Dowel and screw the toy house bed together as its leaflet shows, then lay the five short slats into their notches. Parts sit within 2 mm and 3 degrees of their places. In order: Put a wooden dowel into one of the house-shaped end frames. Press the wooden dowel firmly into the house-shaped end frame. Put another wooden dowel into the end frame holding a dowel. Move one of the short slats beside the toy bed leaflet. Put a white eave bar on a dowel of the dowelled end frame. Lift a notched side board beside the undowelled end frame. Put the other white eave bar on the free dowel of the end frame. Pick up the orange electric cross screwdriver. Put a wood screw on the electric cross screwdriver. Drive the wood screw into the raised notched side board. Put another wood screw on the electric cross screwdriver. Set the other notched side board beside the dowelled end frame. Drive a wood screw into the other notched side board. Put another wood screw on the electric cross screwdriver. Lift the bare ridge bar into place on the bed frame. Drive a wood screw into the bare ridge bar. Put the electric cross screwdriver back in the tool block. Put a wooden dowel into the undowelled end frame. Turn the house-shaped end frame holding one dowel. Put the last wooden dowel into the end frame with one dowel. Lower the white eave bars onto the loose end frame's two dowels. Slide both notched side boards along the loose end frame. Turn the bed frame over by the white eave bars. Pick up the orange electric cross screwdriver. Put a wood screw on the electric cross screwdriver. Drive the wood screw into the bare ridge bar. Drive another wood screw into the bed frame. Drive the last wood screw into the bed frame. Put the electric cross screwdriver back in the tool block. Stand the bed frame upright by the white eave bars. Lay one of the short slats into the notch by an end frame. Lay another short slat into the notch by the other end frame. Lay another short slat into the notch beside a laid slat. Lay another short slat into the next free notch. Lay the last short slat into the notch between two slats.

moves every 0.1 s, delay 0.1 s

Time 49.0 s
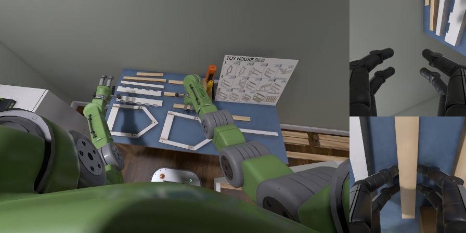C564 R525702371500600500512500599025t518480646i518521646m482521646r482480646e540612300 L406659387495531595482593469045t518530647i518469647m482469647r482530647e446609267

Rt501539474i500447459m500447459r500552460
Rt501538475m500448460r500551462
R501499498i500448460
Rt500537476i500447460
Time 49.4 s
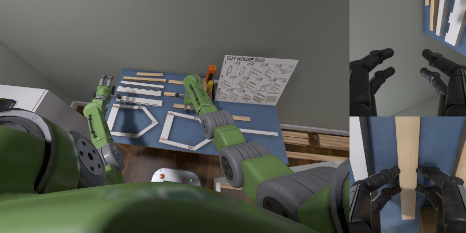C564 R525702370500600500512500599023t519482645i518520646m482520646r482481645e540612300 L406659387495531595482593469045t518530647i518469647m482469647r482530647e446609266

hold
hold
R501484499
R502469496e503507486
R507464482
